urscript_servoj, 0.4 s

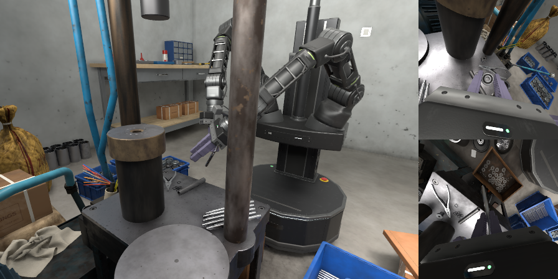R joints 7 19 5 121 155 -28 138, 503 -187 119, 24 16 -96, -83 54 -11, 11. L joints -22 56 -1 84 45 18 113, 632 -182 137, 34 -64 -69, -75 -62 21, 31. Torso joints 245. Camera 1205 271 432, -78 -54 -31, -57 82 2
servoj([0.1273, 0.3388, 0.0937, 2.1043, 2.7100, -0.4839, 2.4089]) # right
rq_move(229) # right
servoj([-0.3909, 0.9705, -0.0118, 1.4588, 0.7806, 0.3213, 1.9713]) # left
rq_move(184) # left
set_torso([0.245])

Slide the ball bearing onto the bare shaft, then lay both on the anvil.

servoj([0.1262, 0.3377, 0.0931, 2.1048, 2.7089, -0.4839, 2.4102]) # right
rq_move(255) # right
servoj([-0.0031, 0.7204, 0.3444, 1.8273, 1.0092, 0.3431, 1.7145]) # left
rq_move(252) # left
